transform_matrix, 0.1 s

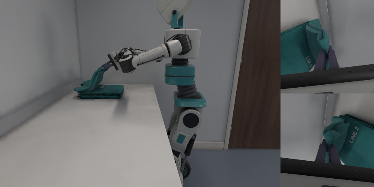R 644 -198 222, 79 38 -48, -49 -8 -87, 9. L 622 -40 223, 87 -13 -48, 49 7 87, 8. Base. Camera 120 1259 399, 15 -96 -26, -99 -15 1
right matrix: 0.364 -0.493 0.790 0.644 -0.923 -0.076 0.378 -0.198 -0.126 -0.867 -0.483 0.222; gripper: 0.009
left matrix: 0.076 0.491 0.868 0.622 0.989 0.073 -0.128 -0.040 -0.126 0.868 -0.480 0.223; gripper: 0.008
base: 0.000 0.000 0.000

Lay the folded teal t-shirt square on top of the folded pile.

right matrix: 0.366 -0.493 0.789 0.631 -0.922 -0.078 0.379 -0.200 -0.126 -0.866 -0.483 0.207; gripper: 0.006
left matrix: 0.075 0.491 0.868 0.609 0.989 0.074 -0.127 -0.042 -0.126 0.868 -0.480 0.207; gripper: 0.005
